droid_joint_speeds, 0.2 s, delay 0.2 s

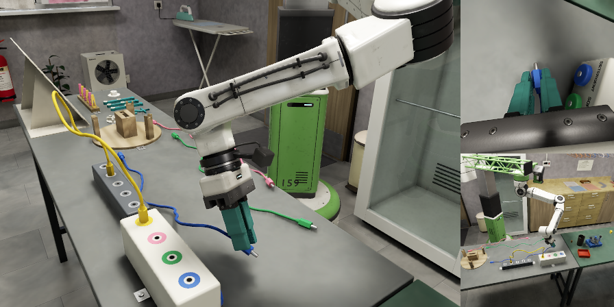R joints -14 81 113 100 -56 -88 18, 745 -175 893, 35 30 -89, 89 -41 21, 15. Torso joints 509. Base. Camera 1255 -166 1300, -90 -6 -43, -6 100 0

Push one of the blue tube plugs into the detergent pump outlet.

[-0.32, -0.04, -0.28, 0.07, -0.10, 0.29, -0.18, 1.00, -0.001, 0.000, 0.000, 0.00]
